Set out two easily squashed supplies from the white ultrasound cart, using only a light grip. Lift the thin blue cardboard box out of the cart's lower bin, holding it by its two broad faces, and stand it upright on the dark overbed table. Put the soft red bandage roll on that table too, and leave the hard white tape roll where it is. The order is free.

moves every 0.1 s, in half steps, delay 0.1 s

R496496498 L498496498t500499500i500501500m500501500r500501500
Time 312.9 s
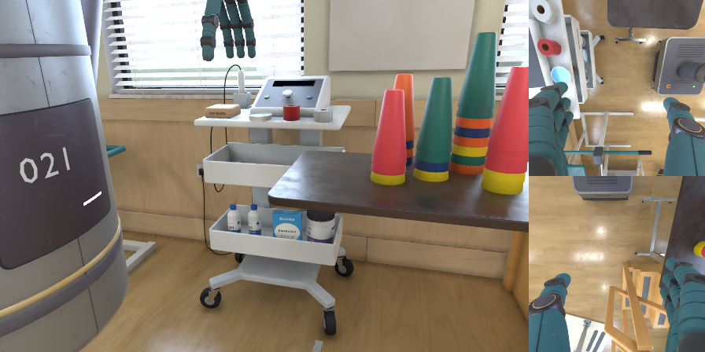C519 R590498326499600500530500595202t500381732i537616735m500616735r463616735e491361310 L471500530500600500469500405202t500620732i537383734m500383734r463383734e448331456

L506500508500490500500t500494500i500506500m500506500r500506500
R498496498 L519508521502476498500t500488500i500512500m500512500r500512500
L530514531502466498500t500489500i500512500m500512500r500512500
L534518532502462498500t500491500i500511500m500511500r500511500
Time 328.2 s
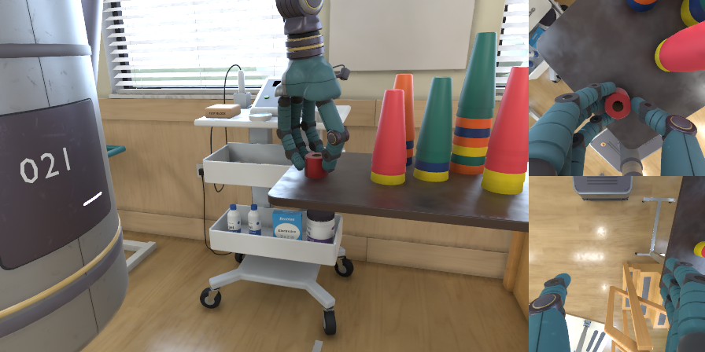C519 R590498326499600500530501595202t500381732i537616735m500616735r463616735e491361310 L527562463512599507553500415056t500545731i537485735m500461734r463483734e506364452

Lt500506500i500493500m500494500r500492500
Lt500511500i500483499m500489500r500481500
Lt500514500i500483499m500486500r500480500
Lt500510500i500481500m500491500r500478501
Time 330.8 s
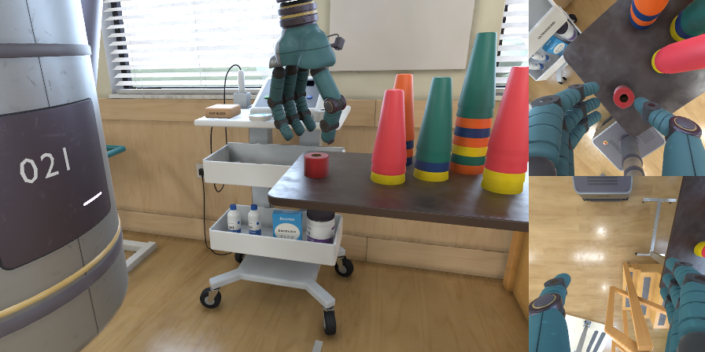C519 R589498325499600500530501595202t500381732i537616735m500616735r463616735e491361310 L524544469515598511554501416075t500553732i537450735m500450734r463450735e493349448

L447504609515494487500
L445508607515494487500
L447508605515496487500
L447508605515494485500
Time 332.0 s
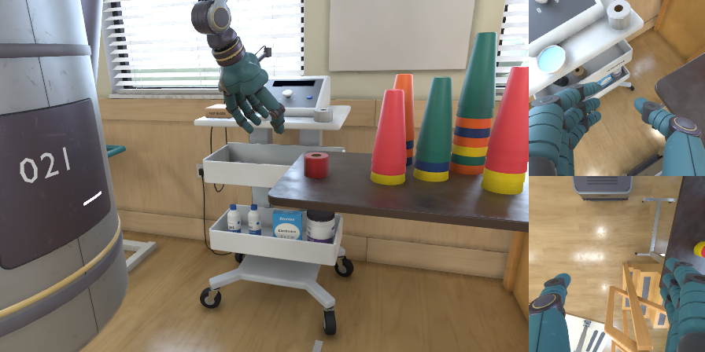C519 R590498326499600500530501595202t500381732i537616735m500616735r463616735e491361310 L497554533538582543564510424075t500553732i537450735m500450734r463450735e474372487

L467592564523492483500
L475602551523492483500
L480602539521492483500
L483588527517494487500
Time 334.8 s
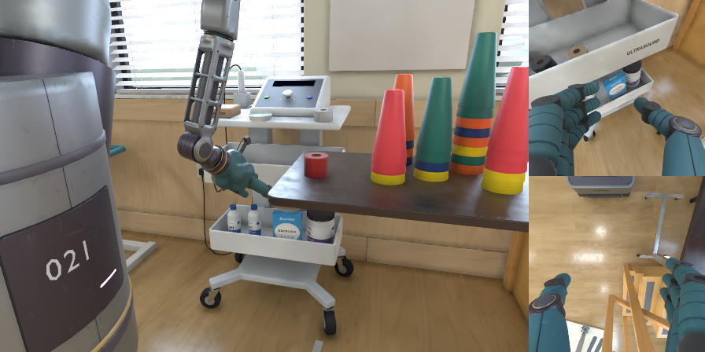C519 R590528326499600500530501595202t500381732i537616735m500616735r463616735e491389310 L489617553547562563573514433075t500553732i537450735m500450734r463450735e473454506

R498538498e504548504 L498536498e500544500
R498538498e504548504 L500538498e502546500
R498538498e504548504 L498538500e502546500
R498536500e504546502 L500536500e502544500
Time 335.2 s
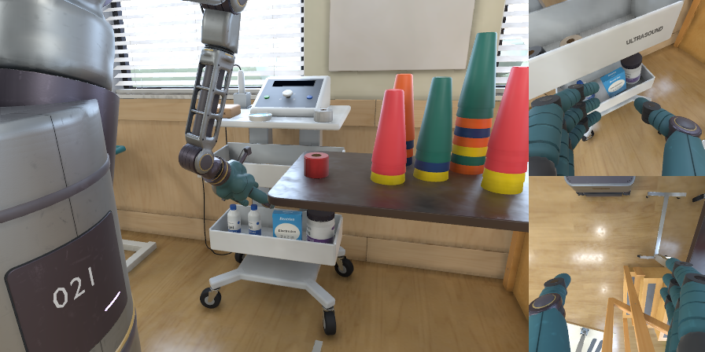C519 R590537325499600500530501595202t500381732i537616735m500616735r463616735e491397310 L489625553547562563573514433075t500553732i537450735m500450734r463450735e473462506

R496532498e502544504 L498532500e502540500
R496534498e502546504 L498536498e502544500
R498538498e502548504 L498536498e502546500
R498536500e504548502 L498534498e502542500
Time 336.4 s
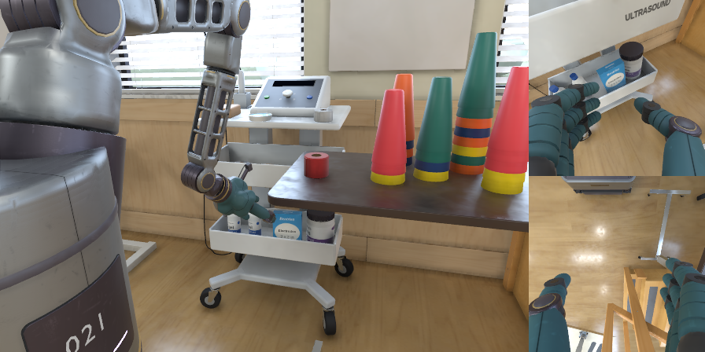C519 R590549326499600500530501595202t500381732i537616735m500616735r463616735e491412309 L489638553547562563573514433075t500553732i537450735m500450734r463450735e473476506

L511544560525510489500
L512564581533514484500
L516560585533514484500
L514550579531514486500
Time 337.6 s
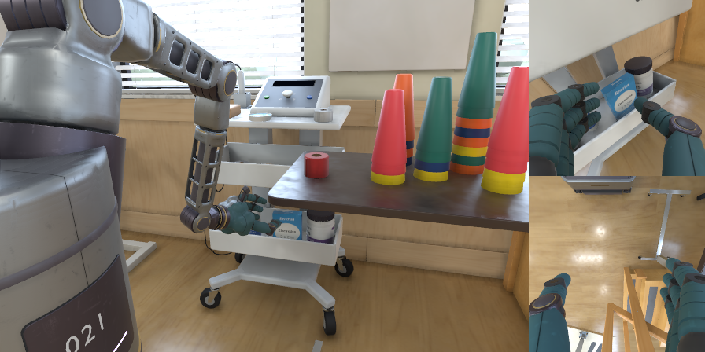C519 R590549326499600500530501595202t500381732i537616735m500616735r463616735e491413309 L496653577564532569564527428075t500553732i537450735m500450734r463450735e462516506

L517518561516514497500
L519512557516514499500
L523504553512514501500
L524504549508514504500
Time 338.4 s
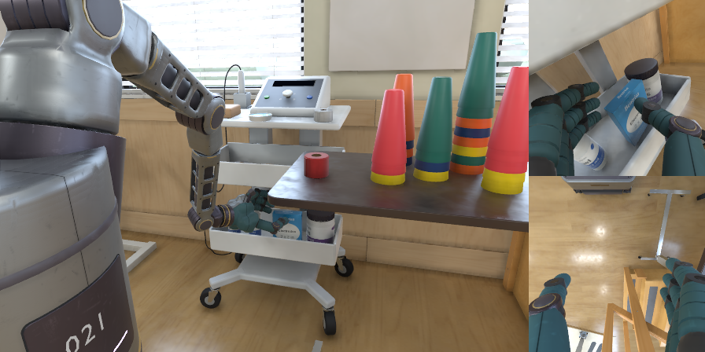C519 R590549325499600500530501595202t500381732i537616735m500616735r463616735e491412309 L506659597578524558547538420075t500553732i537450735m500450734r463450735e453537500

L530520508493512510500
L528522503491510510500
L522524499489510511500
L522522497488508509500
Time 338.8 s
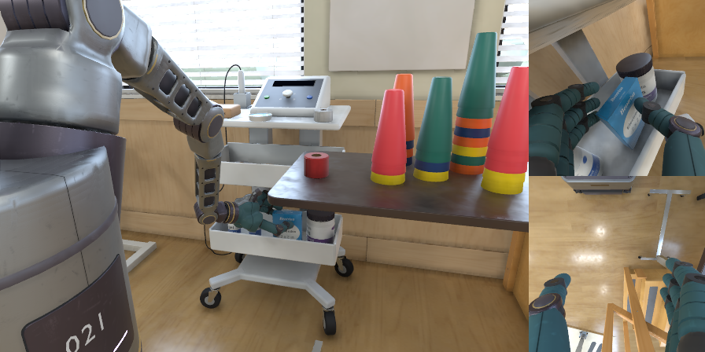C519 R590549325499600500530501595202t500381732i537616735m500616735r463616735e491412309 L513664598581532549537536414075t500553732i537450735m500450734r463450735e452541498

L520522497490508508500
L518522497490506508500
L514520499490506508500
L512516499490506508500
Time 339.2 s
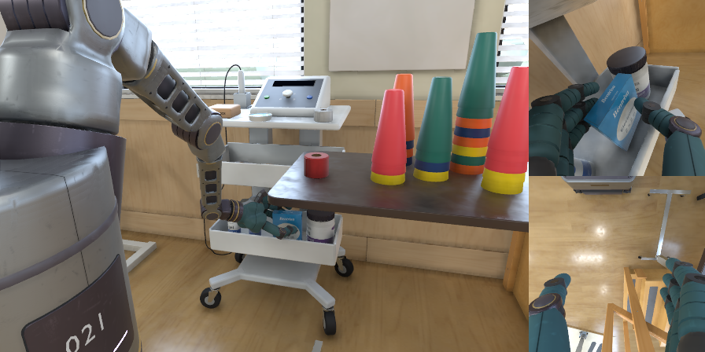C519 R590549325499600500530501595202t500381732i537616735m500616735r463616735e491412309 L517669598582539542530532410075t500553732i537450735m500450734r463450735e450545496

L506510498
hold
hold
hold
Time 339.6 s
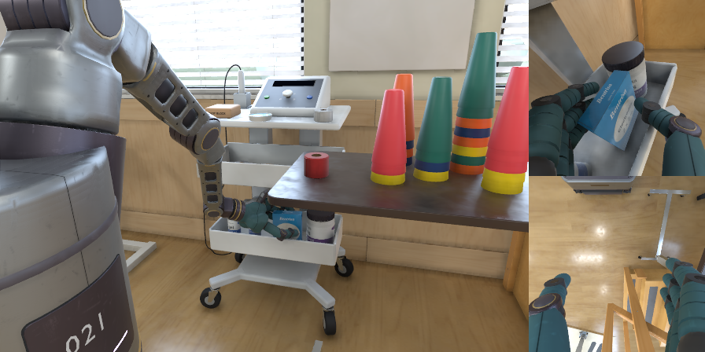C519 R590549325499600500530501595202t500381732i537616735m500616735r463616735e491412309 L518673598582544537527529408075t500553732i537450735m500450734r463450735e449548494

hold
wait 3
L498492498
hold
L500494498
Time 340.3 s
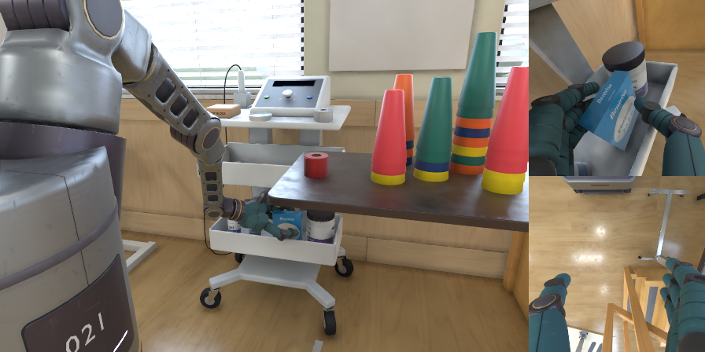C519 R590549325499600500530501595202t500381732i537616735m500616735r463616735e491413309 L518672598582543538527529408075t500553732i537450735m500450734r463450735e450548495

hold
hold
Lt500495500i500505500m500504500r500505500
hold
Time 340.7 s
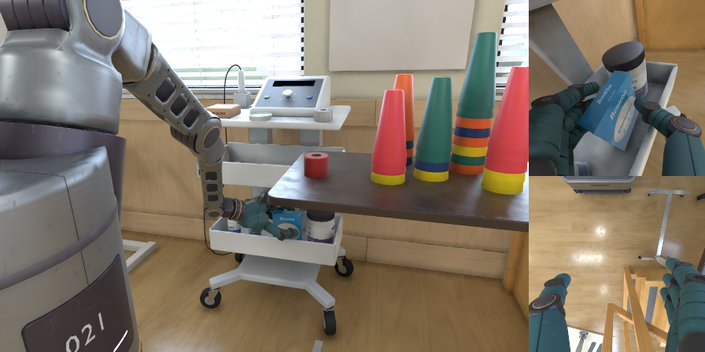C519 R590549325499600500530501595202t500381732i537616735m500616735r463616735e491413309 L518672598582543538527529408074t500553732i537450735m500450734r463450735e450548495

Lt500495500i500505500m500504500r500505500
Lt500495500i500505500m500504500r500505500
Lt500495500i500505500m500504500r500505500
Lt500495500i500505500m500504500r500505500
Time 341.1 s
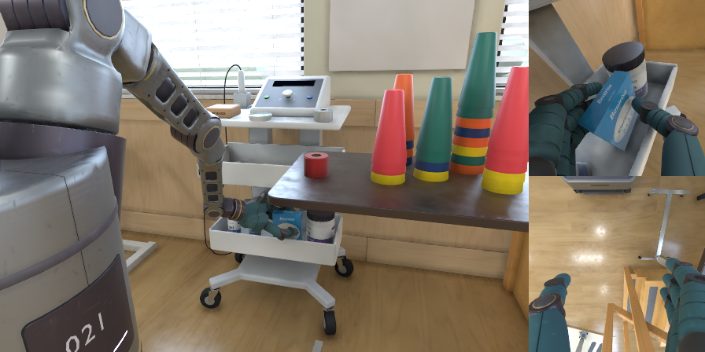C519 R590549325499600500530501595202t500381732i537616735m500616735r463616735e491413309 L518672598582543538527529408063t500547732i537457735m500455734r463457735e450548495

Lt500495500i500505500m500504500r500505500
Lt500495500i500505500m500504500r500505500
Lt500495500i500505500m500504500r500505500
Lt500495500i500505500m500504500r500505500
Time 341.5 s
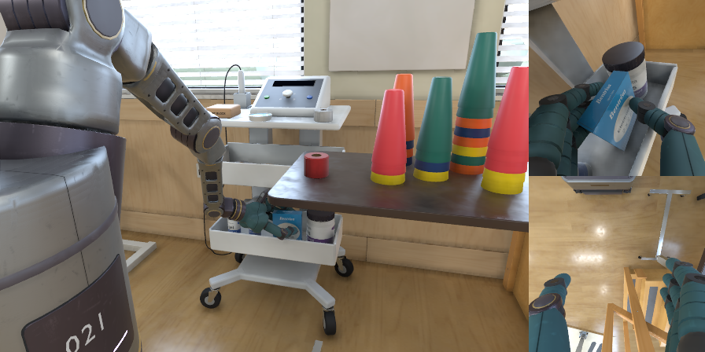C519 R590549325499600500530501595202t500381732i537616735m500616735r463616735e491413309 L518672598582543538527529408052t500541732i537463735m500460734r463463735e450548495

L498494498t500495500i500505500m500504500r500505500
Lt500495500i500505500m500504500r500505500
Lt500501500i500500499m500504501r500505500
Li500499500m500504501r500501500
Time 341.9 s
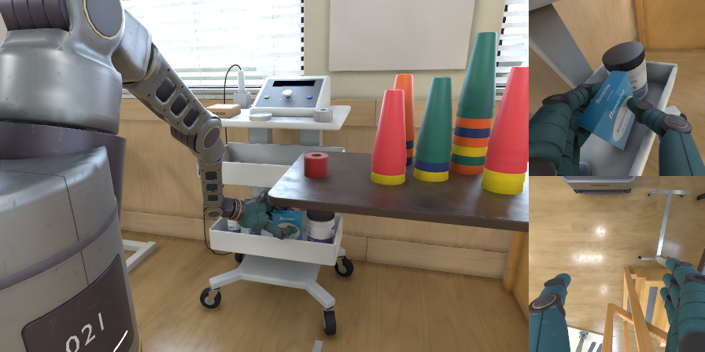C519 R590549325499600500530501595202t500381732i537616735m500616735r463616735e491413309 L518672598582544538527529408043t500537732i537468735m500465734r463469735e450547495

Lm500504500r500499500
Lm500506500
Lm500506500
Lm500506500
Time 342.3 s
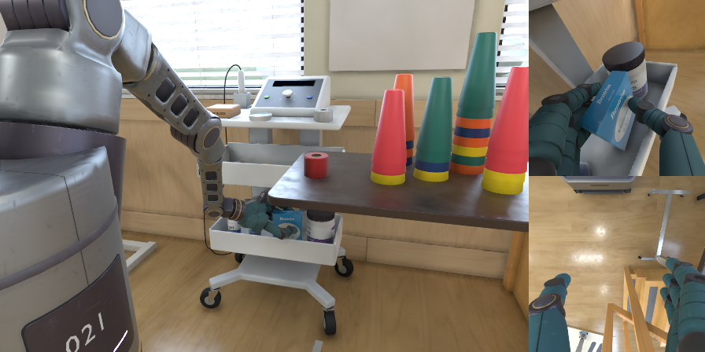C519 R590549325499600500530501595202t500381732i537616735m500616735r463616735e491413309 L518672598582543538527529408040t500539732i537466735m500470735r463469735e450547495

Lt500497499i500502499m500500499r500502499
Lt500494499i500503499m500500499r500503499
Lr500503499
Lt500495499i500502500m500502499
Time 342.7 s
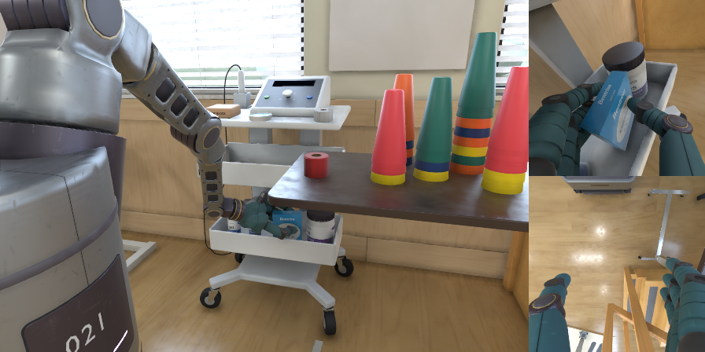C519 R590549325499600500530501595202t500381732i537616735m500616735r463616735e491413309 L518672598582544538527529408037t500537731i537468734m500471735r463470734e450547495

Li500503500m500504499r500502500
hold
Lr500502500
Lt500496499
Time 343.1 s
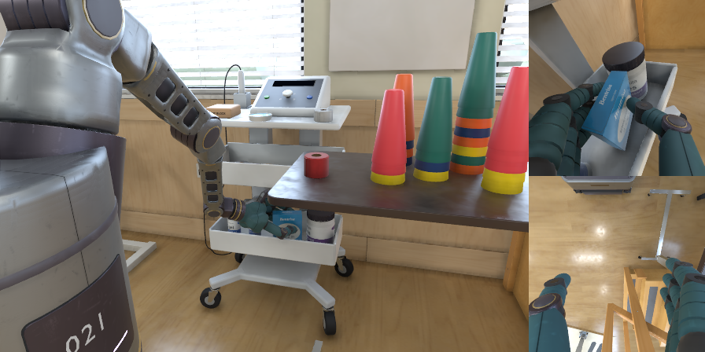C519 R590549325499600500530501595202t500381732i537616735m500616735r463616735e491413309 L518672598582543538527529408035t500536731i537470734m500472734r463472734e450547495

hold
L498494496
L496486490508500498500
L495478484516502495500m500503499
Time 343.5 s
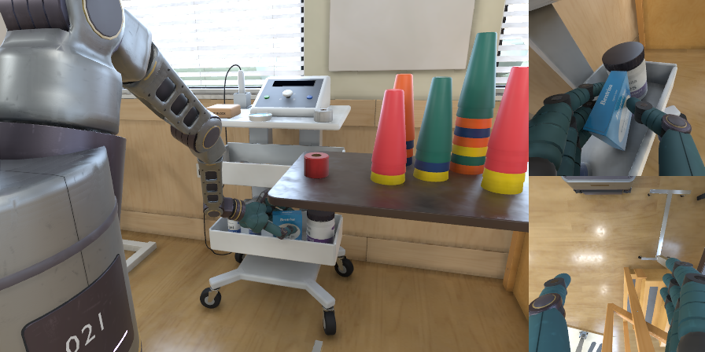C519 R590549325499600500530501595202t500381732i537616735m500616735r463616735e491413309 L518672597582543538527529408034t500535731i537470734m500472734r463473734e450547495

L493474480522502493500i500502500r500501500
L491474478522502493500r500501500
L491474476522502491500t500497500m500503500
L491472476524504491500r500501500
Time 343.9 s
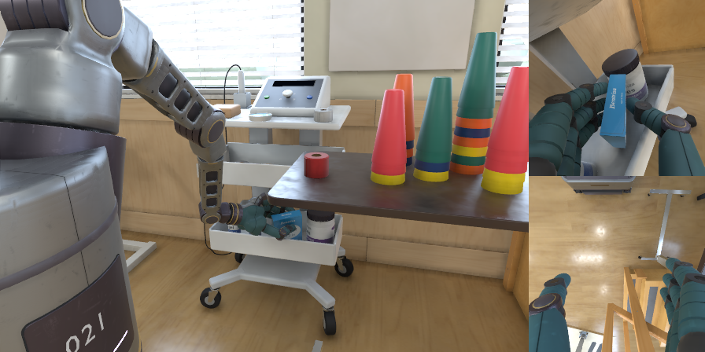C519 R590549325499600500530501595202t500381732i537616735m500616735r463616735e491413309 L517668594583534543528541413032t500534731i537471734m500473734r463474734e452544496

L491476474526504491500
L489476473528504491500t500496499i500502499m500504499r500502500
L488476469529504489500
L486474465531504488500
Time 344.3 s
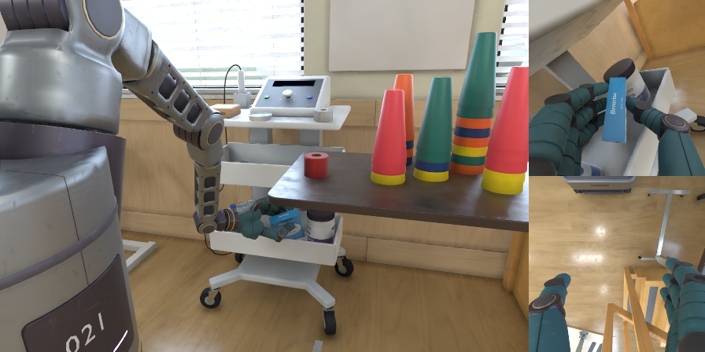C519 R590549325499600500530501595202t500381732i537616735m500616735r463616735e491413309 L515663589586522547529555422031t500534732i537472734m500474735r463475734e451546495

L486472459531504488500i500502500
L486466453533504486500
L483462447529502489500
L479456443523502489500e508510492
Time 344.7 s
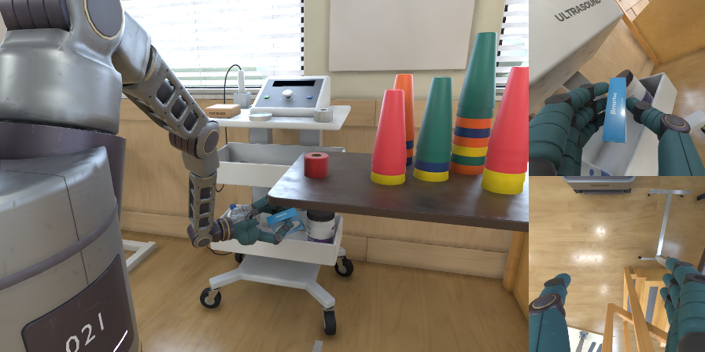C519 R590549325499600500530501595202t500381732i537616735m500616735r463616735e491413309 L512658580588505548531569435031t500534732i537472734m500474735r463475734e449551492

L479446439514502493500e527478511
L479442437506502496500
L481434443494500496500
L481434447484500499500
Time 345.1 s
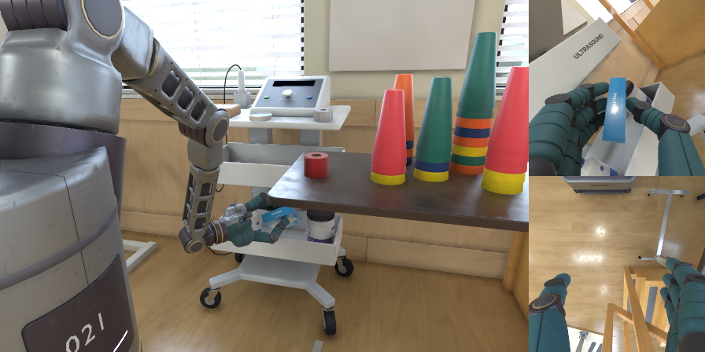C519 R590549326499600500530501595202t500381732i537616735m500616735r463616735e491413309 L508647568587500550534573441031t500534732i537472734m500474735r463475734e455544495

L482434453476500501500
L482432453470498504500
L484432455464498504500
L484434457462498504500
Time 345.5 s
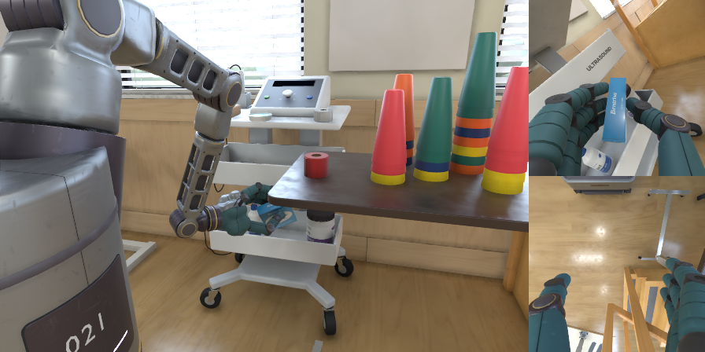C519 R590550325499600500530501595202t500381732i537616735m500616735r463616735e491413309 L504635558584513553534562430031t500534732i537472734m500474735r463475734e465522503

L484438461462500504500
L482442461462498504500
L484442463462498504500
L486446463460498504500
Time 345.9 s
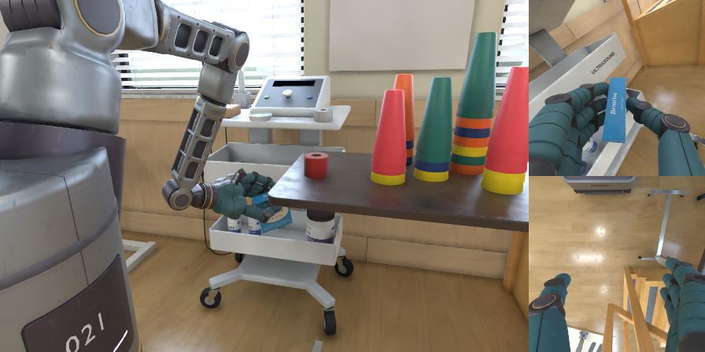C519 R590549325499600500530501595202t500381732i537616735m500616735r463616735e491413309 L500625550581531550535543417031t500534732i537472734m500474735r463475734e471497506

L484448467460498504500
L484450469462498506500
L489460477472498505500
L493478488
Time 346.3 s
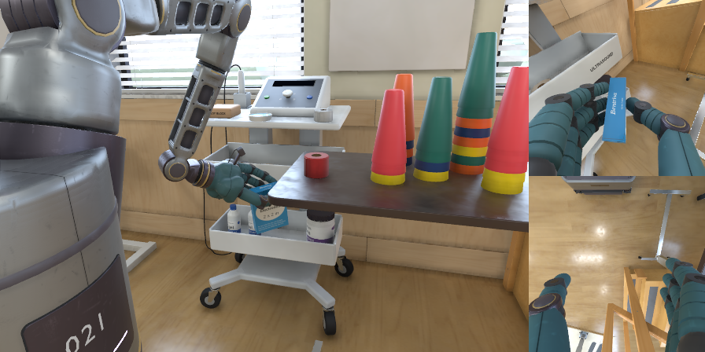C519 R590549325499600500530501595202t500381732i537616735m500616735r463616735e491413309 L498616543577547543537522410031t500534732i537472734m500474735r463475734e473475506

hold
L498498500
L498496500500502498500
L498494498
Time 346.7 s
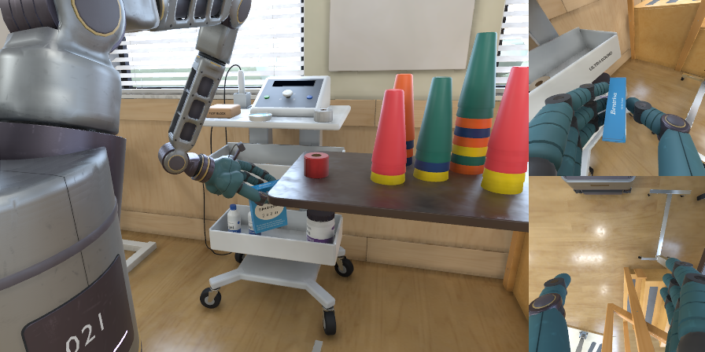C519 R590550326499600500530501595202t500381732i537616735m500616735r463616735e491413309 L497615542577549541536519409031t500534732i537472734m500474735r463475734e474469505

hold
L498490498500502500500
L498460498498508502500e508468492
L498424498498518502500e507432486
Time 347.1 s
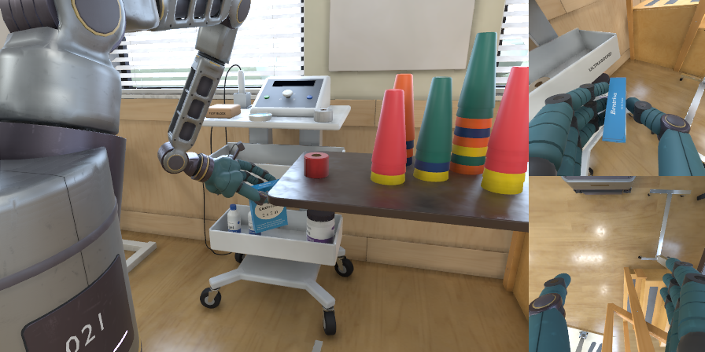C519 R590550325499600500530501595202t500381732i537616735m500616735r463616735e491413309 L497614542578549540535519408031t500534732i537472734m500474735r463475734e473469505

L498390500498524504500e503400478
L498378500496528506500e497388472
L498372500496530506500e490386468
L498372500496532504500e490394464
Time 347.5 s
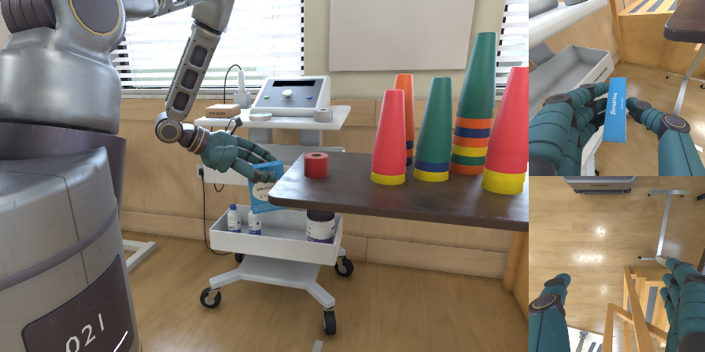C519 R590549325499600500530501595202t500381732i537616735m500616735r463616735e491413309 L497593541581553526519518404031t500534732i537472734m500474735r463475734e474451501

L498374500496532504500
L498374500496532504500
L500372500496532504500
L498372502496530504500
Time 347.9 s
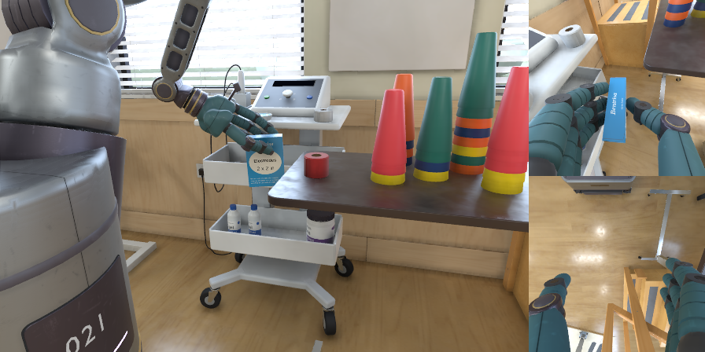C519 R590550325499600500530501595202t500381732i537616735m500616735r463616735e491413309 L497569540582557507498516401031t500534732i537472734m500474735r463475734e471429492

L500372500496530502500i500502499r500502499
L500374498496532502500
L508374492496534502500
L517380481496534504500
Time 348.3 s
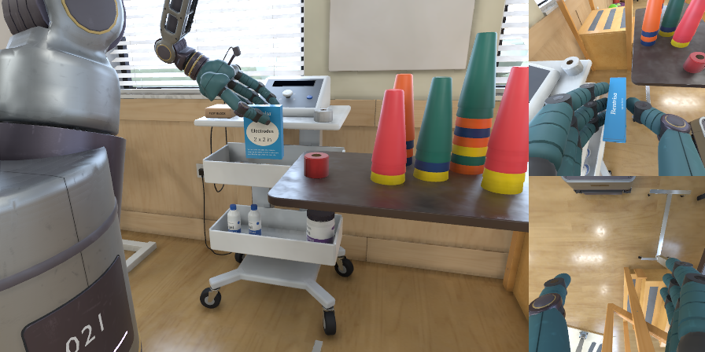C519 R590549325499600500530501595202t500381732i537616735m500616735r463616735e491413309 L497545539579560489477513404031t500534732i537473734m500474735r463475734e467413483

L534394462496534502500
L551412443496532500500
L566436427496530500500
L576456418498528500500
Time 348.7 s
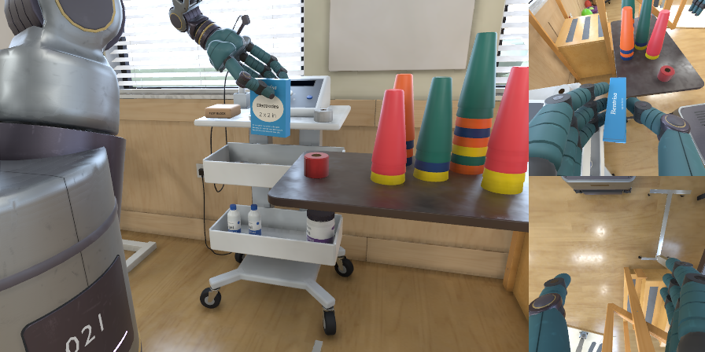C519 R590550325499600500530501595202t500381732i537616735m500616735r463616735e491413309 L505526530573562471456509411031t500534732i537473734m500474735r463475734e465402474

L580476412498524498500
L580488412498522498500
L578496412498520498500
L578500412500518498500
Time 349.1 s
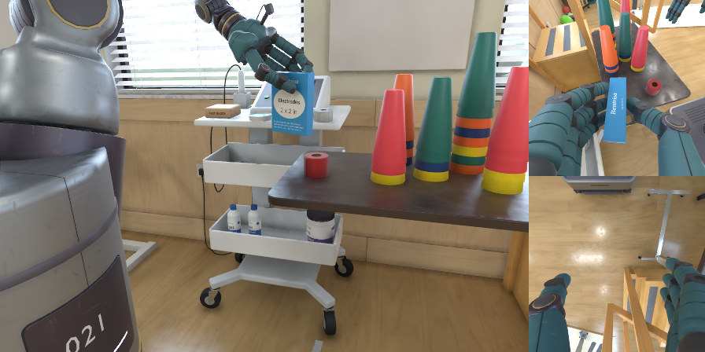C519 R590550326499600500530501595202t500381732i537616735m500616735r463616735e491413309 L521522512566562459442509419031t500534732i537473734m500474735r463475734e466395465

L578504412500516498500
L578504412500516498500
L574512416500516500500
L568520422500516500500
